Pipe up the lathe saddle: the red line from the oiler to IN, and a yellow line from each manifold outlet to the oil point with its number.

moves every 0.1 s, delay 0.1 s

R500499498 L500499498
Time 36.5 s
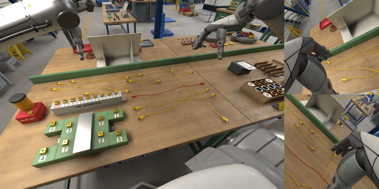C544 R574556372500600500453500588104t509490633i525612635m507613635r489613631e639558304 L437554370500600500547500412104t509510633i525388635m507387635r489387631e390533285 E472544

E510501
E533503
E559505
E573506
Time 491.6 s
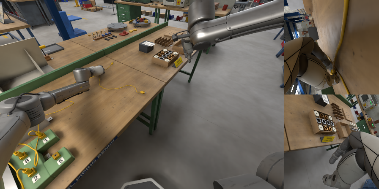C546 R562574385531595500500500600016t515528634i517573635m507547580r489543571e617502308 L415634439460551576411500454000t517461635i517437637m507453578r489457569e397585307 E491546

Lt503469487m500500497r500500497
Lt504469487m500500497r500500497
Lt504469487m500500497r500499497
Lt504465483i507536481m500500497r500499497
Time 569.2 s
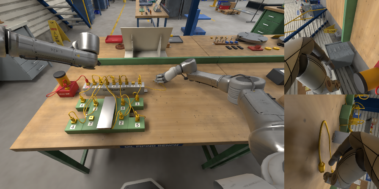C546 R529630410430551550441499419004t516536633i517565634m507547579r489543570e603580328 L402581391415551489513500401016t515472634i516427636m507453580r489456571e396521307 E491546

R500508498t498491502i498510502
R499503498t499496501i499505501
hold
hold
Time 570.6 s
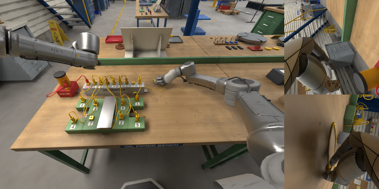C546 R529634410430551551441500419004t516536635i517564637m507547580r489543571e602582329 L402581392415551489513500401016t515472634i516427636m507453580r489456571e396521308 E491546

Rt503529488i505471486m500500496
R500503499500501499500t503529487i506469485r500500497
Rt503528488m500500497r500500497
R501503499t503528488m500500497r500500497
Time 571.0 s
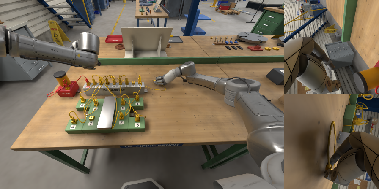C546 R529634410430551551441499420000t517539634i518564636m507547577r489543568e602582329 L402581392415551489513500401016t515472634i516427636m507453580r489456571e396521308 E491546

Rt503527489m500500497r500500497
Rt503527489m500500497r500501497
Rt503527489m500500497r500501497
Rt503532486i507465482m500500497r500501497
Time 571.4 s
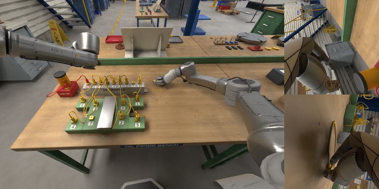C546 R529634410431551551440500420000t517539634i517563636m507547573r489544564e603582328 L402581392415551489513500401016t515472634i516427636m507453580r489456571e396521308 E491546

R500501499t504535483i508461479m500500497
R500498499t504536482i508461478m500501497r500501498
R501492499t504536482
R500485499t504536482i508461478m500501498r500502499
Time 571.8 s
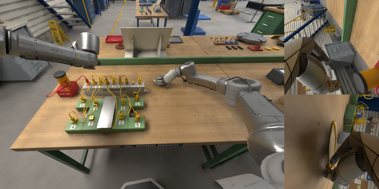C546 R529634410431551551440500420000t517539634i517563636m507547569r489545561e603582328 L402581391415551489513500401016t515472634i516427636m507453580r489456571e396521307 E491546

R500480498498502500500t503529487i506467484
R500478498495503500500t502521492i505475489m500501498r500501499
R501480498493506501500t501517494i503479492
R502483498491508501500t501517494
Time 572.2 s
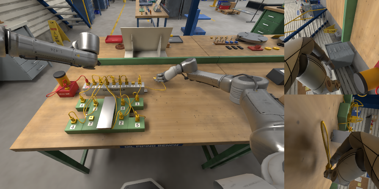C546 R529627410432553551438497421001t517538634i517563636m507549567r489547560e605578328 L402580391415551489513500401016t515472634i516427636m507453580r489456571e396521307 E491546

R502487498488510501500t502518494m500500501
R502488499487511501500t502518494i504480492
R502490498486512502500t502519494
R503490499486512502500t502519494r500500501
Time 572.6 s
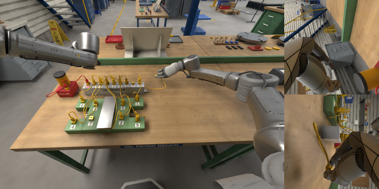C546 R530621410439561551428484433003t516537634i517563636m507549567r489547559e610574326 L402581391415551489513500401016t515472634i516427636m507453580r489456571e396521307 E491546

R502490499486512501500t502519493
R502489498486512501500t502520493
R502490498486512502500t502520493
R503491499487512502500t502519493
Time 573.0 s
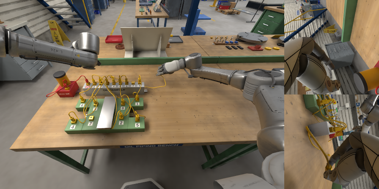C546 R532618410447571547417470452003t516537635i519562636m507549568r489547560e614570325 L402581391415551488513500401016t515472634i516427636m507453580r489456571e396521307 E491546

R503490499487512501500t502519493
R502490499486512501500t502519494e502486502
R502490499486512501500t503520494
R502490499486512501500
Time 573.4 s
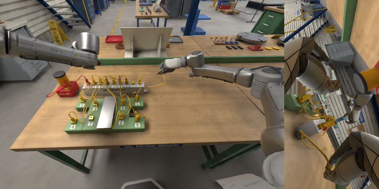C546 R533614410454579540411460476003t516537635i519562636m507549568r489547560e617565323 L402580391415551489513500401016t515472634i516427636m507453580r489456571e396521307 E491546

R503490499487512501500t503522492i502479491
R503491499488511501500t503520493i501481493
R503491499487511501500t503520493
R502490500486512501500
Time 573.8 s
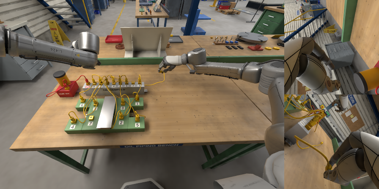C546 R535611409459586531410456500003t516537635i517562636m507549568r489547560e619559323 L402580391415551489513500401016t515472634i516427636m507453580r489456571e396521307 E491546

R502490500486512501500
R503490500486512501500
R503490499486512501500
R503490499487512501500
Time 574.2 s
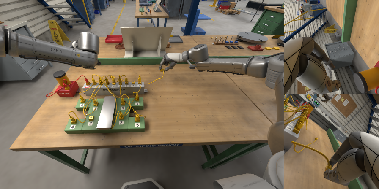C546 R537608409462590519413458526003t516537635i517562636m507549568r489547560e619552322 L402580391415551489513500401016t515472634i516427636m507453580r489456571e396521307 E491546

R503491500487512501500
R503491500486512501500
R503490500486512501500
R503490500486512501500
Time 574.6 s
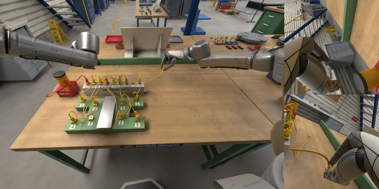C546 R538604409462592506421464549003t516537635i517562636m507549568r489547560e619545322 L402580391415551489513500401016t515472634i516427636m507453580r489456571e396521307 E491546

R503491499486512501500
R503491499486512501500
R503491500486512501500t503519493
R503491500486512501500t503519493
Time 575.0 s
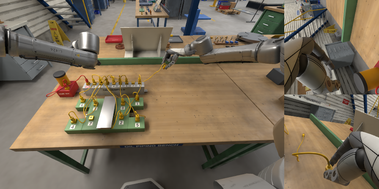C546 R540601409460592494432476570003t516537635i517563636m507549568r489547560e617537323 L402580391415551489513500401016t515472634i516427636m507453580r489456571e396521307 E491546

R503491500487512501500
R504491500487512501500
R503493499489510500500
R502494499491508500500
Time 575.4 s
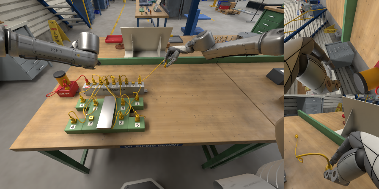C546 R541597409456588482447491584002t516537635i517563636m507549568r489547560e614529323 L402580391415551489513500401016t515472634i516427636m507453580r489456571e396521307 E491546

R501495499494505500500
R501497499496503500500
R500498499
hold
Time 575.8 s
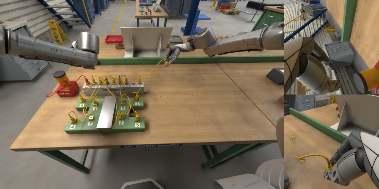C546 R542596409454586477455500589002t516537635i517563636m507549568r489547560e613526323 L402580391415551489513500401016t515472634i516427636m507453580r489456571e396521307 E491546

hold
B500500499
B501500491
B501499476
B502498459
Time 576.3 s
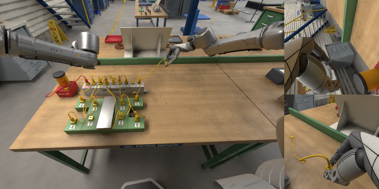C546 R542595409454586477455500589002t516537635i517563636m507549568r489547560e613526324 L402580391415551489513500401016t515472634i516427636m507453580r489456571e396521307 E491546

B503498446
B504498437
B504497434
B503497437
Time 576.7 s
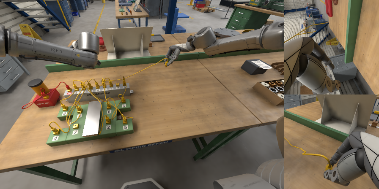C546 R542596409454586477455500589002t516537634i517563636m507549568r489547560e612526323 L403580391415551489513500401016t515472634i516427636m507453580r489456571e396521307 E491546

B503498446
B502498458
B501499473
hold
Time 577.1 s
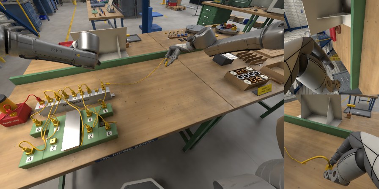C546 R542596409454586477455500589002t516537634i517563636m507549568r489547560e612526323 L402580391415551488513500401016t515472634i516427636m507453580r489456571e395521307 E491546

hold
hold
hold
hold
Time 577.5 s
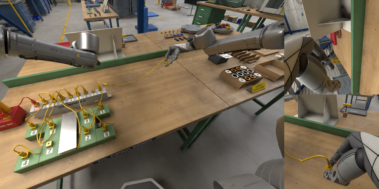C546 R542595409454586477455500589002t516537634i517563636m507549568r489547560e613526323 L402580391415551488513500401016t515472634i516427636m507453580r489456571e396521307 E491546

hold
hold
hold
L502503499
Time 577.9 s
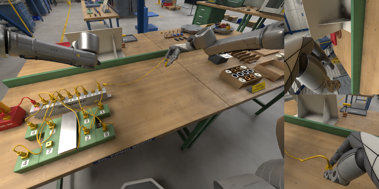C546 R542596409454586477455500589002t516537634i517563636m507549568r489547560e612526323 L402580391415551489513500401016t515472634i516427636m507453580r489456571e396521307 E491546

L506508499
R498499499 L510514500
R497499500 L515519501
R496499500 L522527502
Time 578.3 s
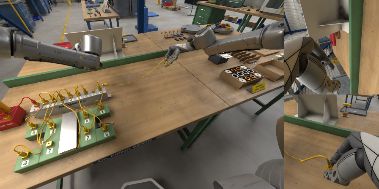C546 R542596409454586477455500589002t516537634i517563636m507549568r489547560e612526324 L405584392415551488513500401016t515472634i516427636m507453580r489456571e397523309 E491546

R495499500500499500500 L526534502e523523518
R492500499 L528537502e527526519
R489501498 L530538502e528529518
R484501497 L530537502e528530516
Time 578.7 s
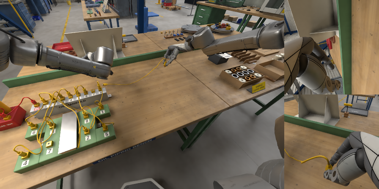C546 R540596410454586476454500589002t516537634i517563636m507549568r489547560e611526325 L416598393415551488514500401016t515472634i516427636m507453580r489456571e406532316 E491546

R480502497 L528535502e528531514
R480502496 L523529501e525527511
R483502496 L518522501e519521507
R488501497 L512515500e515515505
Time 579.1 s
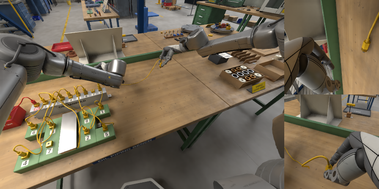C546 R532597409454586476454500589002t516537634i517563636m507549568r489547560e608526326 L428613394415551488514500401016t515472634i516427636m507453580r489456571e417543321 E491546

R491500497 L508509499
L503503499
hold
hold
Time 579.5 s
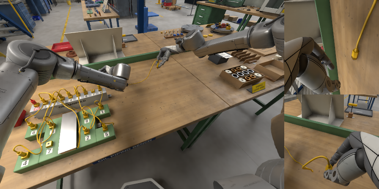C546 R529598408454586476454500589002t516537634i517563636m507549568r489547560e606526327 L432618395415551488513500401016t515472634i516427636m507453580r489456571e421547322 E491546

L505506504t500498500i500502500
L511514509500501499500t500496499i500505499
Rt503518494i504480492 L514520512500502499500t501488497i501513496m500500498r500500497
L513523512501503500500t500498500i500502500m499500500r500501500
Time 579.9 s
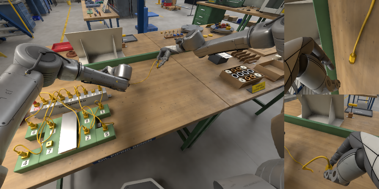C546 R529598408454586476454500589002t516537634i517563636m507549568r489547560e606526327 L435621397415552489513500401013t515470634i517429636m507453580r489456571e424550323 E491546

L508524507501502500500t499503501i499495501r500500501
L503521501i499493502
L499517498m500500501e508513500
L499511498
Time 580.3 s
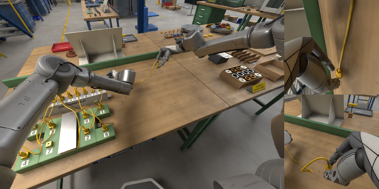C546 R529598408454586476454500589002t516537635i519562636m507549568r489547560e606526327 L439631401415552490511500401011t515469634i516430635m506453580r489456571e430559324 E491546

L499505499
hold
hold
Li500499500
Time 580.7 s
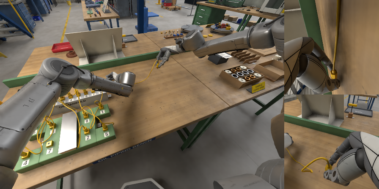C546 R529598409454586477454500589002t516537635i519562636m507549568r489547560e606526328 L438634402415551491511501401012t515470634i516430635m507453581r489456572e431561324 E491546

Lt500498500i500502500
Lt501495500i501505500
hold
Lt501494500i501506500
Rt504519493 Lt501493500i501508500
Li501509499
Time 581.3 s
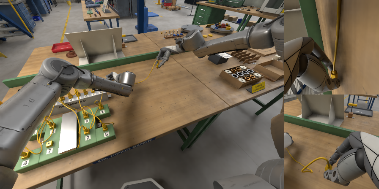C546 R529598409454586476454500589002t516537635i519562636m507549568r489547560e606526328 L438634402415551491511501401010t515469635i516432636m507453581r489456572e431561324 E491546

Lt501492499i501511499
Rt505519493 Lt502491499i502511499
Rt505519493 Lt501493499
Rt505519494 Lt502486496i503516495m500500498r500500498
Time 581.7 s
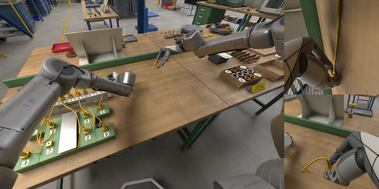C546 R529598409454586476454500589003t516537634i519562636m507549568r489547560e606526328 L438634402415551491511501401005t516466636i517437637m506453581r489456572e431561324 E491546

Rt505519494 Lt503475491i504524490m500500496r500500497
Rt506519494 L499503497t504466486i506531485r500500497
Rt506520493 Lt504467486m500500497r500500497
Rt506520493 Lt504469487i505535483m500500497r500500497
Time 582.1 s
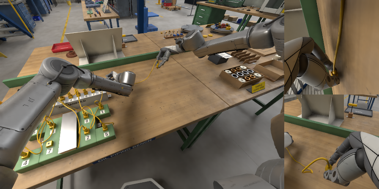C546 R529598409454586477454500589003t516537635i519562636m507549568r489547560e606526328 L438633402415551491511501401001t516463635i519438637m507453577r489456569e431560325 E491546

Rt506520493 Lt503470488m500500497r500500497
Rt506520493 Lt503470488m500500497r500499497
Rt507520493 Lt503470488m500500497r500499497
Rt507520493 Lt504466485i508539480m500500497r500499497
Rt507520493 L498501497t504462482i509542477m500500497r500499497
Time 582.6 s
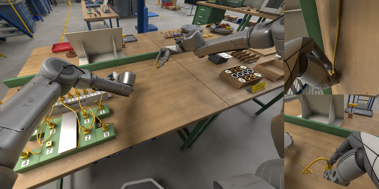C546 R529598408454586476454500589003t516537634i519562636m507549568r489547560e606526328 L439633402415551491511501401001t516462635i517438637m507453572r489455563e431561324 E491546

Rt507520493 L498498497t504462481i509543476m500500497
Rt507520493 L498489497t504462481m500499497r500499498
R499498498t507520493 L499480496500500498500t503465484i508541478r500499499
R498496496500502500500t508520493 L501472492499501496500t501473489i506534484m500499498r500499499
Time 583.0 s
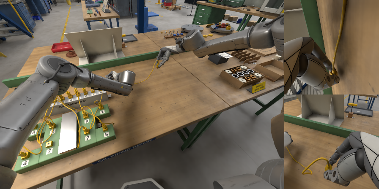C546 R529598408454586476454500589003t516537634i519562636m507549568r489547560e606526327 L439631401415552491510500401000t517462635i517438637m507452568r489454560e430559324 E491546

R497494494500504500500t508520493 L503468488498502494500t500481494i504526490r500499499
R495491492500507500500t508520493 L504466481497504490500t500479492i504527489e473468494
R494489490500510500500t508520493 L505464475496505486500t501474490i504529487e466465490
R494487488501511500500t508520493 L506462471496505484500t502469487i504532485m500500501e463466486
